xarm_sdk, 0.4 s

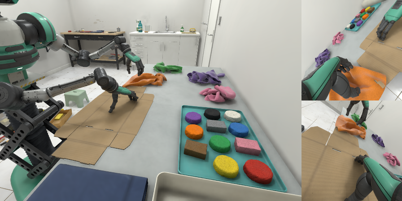R 588 44 822, 2 1 -100, 41 91 1, 96, tips 15 -31 111, 21 122 113, 4 126 112, -13 125 109, -29 119 90. L 565 341 904, -1 0 -100, -96 28 1, 62, tips 15 -8 124, 21 -86 126, 4 -85 126, -12 -86 122, -27 -88 109. Base. Camera 878 -609 1228, -18 86 -47, 98 21 0
right.set_servo_cartesian([588.3, 43.5, 821.9, 179.2, 0.8, 155.6])
right.set_gripper_position(850)
right.move_thumb(14.6, -31.3, 111.2)
right.move_index(20.9, 122.1, 113.1)
right.move_middle(3.7, 125.6, 111.7)
right.move_ring(-12.6, 124.7, 109.5)
right.move_little(-29.2, 119.3, 90.1)
left.set_servo_cartesian([565.3, 340.8, 904.1, 179.7, 0.1, -106.5])
left.set_gripper_position(549)
left.move_thumb(15.0, -8.5, 124.3)
left.move_index(20.9, -85.7, 125.7)
left.move_middle(4.3, -85.4, 125.5)
left.move_ring(-12.4, -86.0, 121.6)
left.move_little(-27.3, -87.8, 108.9)
base.move(0.0, 0.0, 0.0)

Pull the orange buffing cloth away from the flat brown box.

right.set_servo_cartesian([587.4, 41.3, 810.9, 179.9, 0.3, 155.5])
right.move_thumb(14.6, -24.2, 116.2)
right.move_index(20.9, 119.8, 114.3)
right.move_middle(3.7, 123.6, 113.8)
right.move_ring(-12.7, 124.7, 109.5)
right.move_little(-29.5, 120.2, 88.7)
left.set_servo_cartesian([573.2, 331.5, 848.0, 179.6, 0.0, -98.5])
left.set_gripper_position(552)
left.move_thumb(15.1, -8.2, 124.3)
left.move_index(20.2, -85.3, 125.4)
left.move_middle(4.3, -85.8, 125.5)
left.move_ring(-12.5, -86.2, 121.6)
base.move(-0.1, 0.0, 0.0)
